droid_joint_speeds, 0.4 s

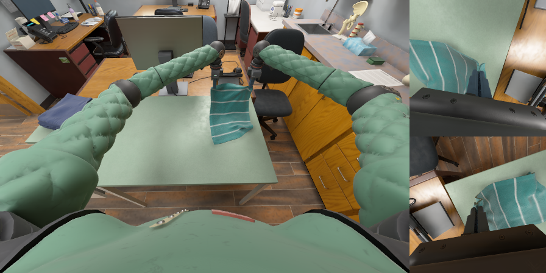R joints 74 41 -76 80 77 -90 -49, 920 -302 977, 0 0 -100, -100 6 0, 4. L joints 72 12 -74 70 69 -94 -39, 916 -67 978, 0 -1 -100, 100 -6 0, 3. Torso joints 766. Base. Head 0 54. Camera 140 -4 1514, 57 0 -82, 0 -100 0

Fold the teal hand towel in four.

[0.02, 0.01, 0.01, 0.02, 0.02, -0.04, -0.04, 0.96, 0.01, 0.02, 0.01, 0.06, -0.01, -0.03, 0.07, 0.98, 0.000, 0.000, 0.000, 0.000, 0.00, 0.00]
